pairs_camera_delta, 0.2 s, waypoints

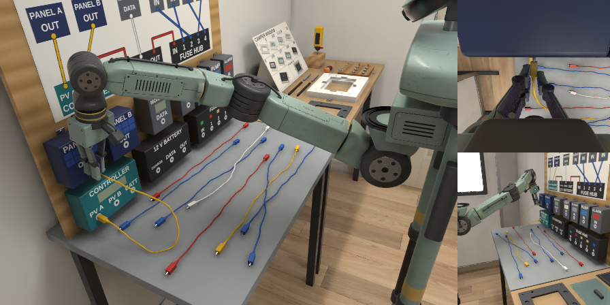R -317 37 834, -15 78 60, 50 -46 73, 12. Base. Camera 648, -6 -86 -51

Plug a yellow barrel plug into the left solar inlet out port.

position x=-8 y=-2 z=+5 rotation rx=+0.5 ry=-0.3 rz=+0.3 grip=-12 | base forward=+0 left=+0 turn_left=+0.0
